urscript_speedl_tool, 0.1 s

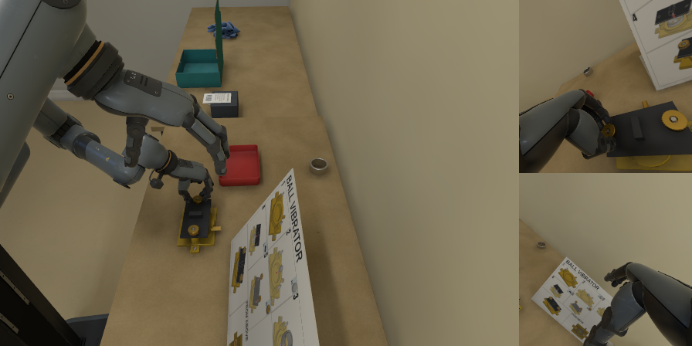R -116 305 368, 0 100 0, 99 0 12, 96, tips 17 -13 122, 29 106 123, 6 107 125, -18 107 121. L -177 712 676, 0 100 -2, -91 -1 -42, 21, tips 16 -26 124, 25 -64 124, 6 -62 124, -14 -43 57. Base. Camera 778, 0 68 74, 100 1 0

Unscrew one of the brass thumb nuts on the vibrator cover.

speedl(in_tool([0.000, 0.000, 0.000, 0.00, 0.00, 0.00]), a=5) # right
rq_move(0) # right
set_thumb([0.000, 0.000, 0.000]) # right
set_index([0.000, 0.000, 0.000]) # right
set_middle([0.000, 0.000, 0.000]) # right
set_ring([0.000, 0.000, 0.000]) # right
speedl(in_tool([0.001, 0.003, -0.001, -0.01, 0.01, 1.28]), a=5) # left
rq_move(196) # left
set_thumb([0.002, 0.016, -0.002]) # left
set_index([0.000, -0.009, 0.001]) # left
set_middle([0.000, -0.011, 0.001]) # left
set_ring([0.000, 0.000, 0.000]) # left
set_base([0.000, 0.000, 0.00])
